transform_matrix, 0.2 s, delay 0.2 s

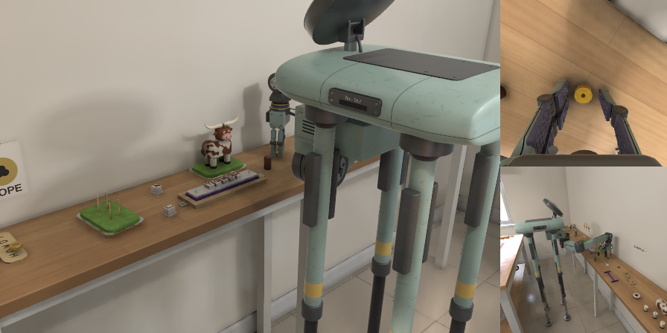R 654 -268 884, 0 0 -100, 50 -87 0, 46. Base. Camera -578 923 1554, 70 -60 -40, -65 -76 0
matrix: 0.868 0.497 -0.002 0.654 0.497 -0.868 0.003 -0.268 -0.001 -0.003 -1.000 0.884; gripper: 0.046
base: 0.000 0.000 0.000

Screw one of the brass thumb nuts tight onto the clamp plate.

matrix: 0.868 0.497 -0.001 0.654 0.497 -0.868 0.001 -0.268 0.000 -0.002 -1.000 0.880; gripper: 0.020
